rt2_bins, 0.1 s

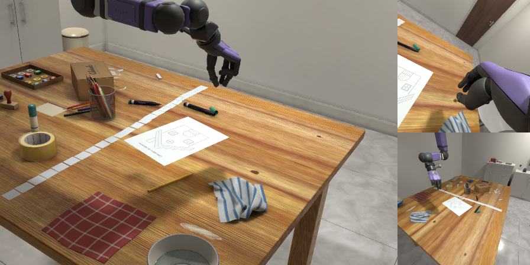R 183 241 271, 0 -1 -100, 16 99 -1, 8, tips 15 36 122, 23 60 122, 6 59 123, -9 31 78, -18 33 70. Base. Camera 994 -636 727, -63 62 -46, 68 73 6

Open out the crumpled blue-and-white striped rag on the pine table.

0 128 128 128 128 128 128 233 128 128 128 128 128 128 128 128 128 128 128 128 128 128 128 134 130 116
